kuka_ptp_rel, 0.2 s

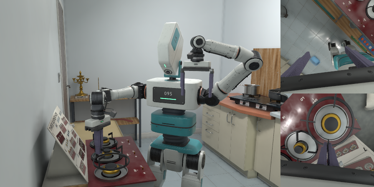R joints 91 19 -78 53 -97 100 -51, 607 -181 161, 0 -1 -100, 99 -10 0, 4. L joints 159 44 -110 108 -36 105 -118, 287 201 415, 0 1 -100, 0 -100 -1, 128. Torso joints 390. Base. Camera 1514 491 638, -88 -44 -18, -44 90 -1

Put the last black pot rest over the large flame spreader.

R: PTP_REL {A1 0.04, A2 -1.13, A3 -0.16, A4 -1.89, A5 0.00, A6 -0.07, A7 -0.96}
R: GRIP(0.0)
L: PTP_REL {A1 -0.04, A2 0.13, A3 -0.04, A4 0.01, A5 -0.07, A6 0.03, A7 -0.08}
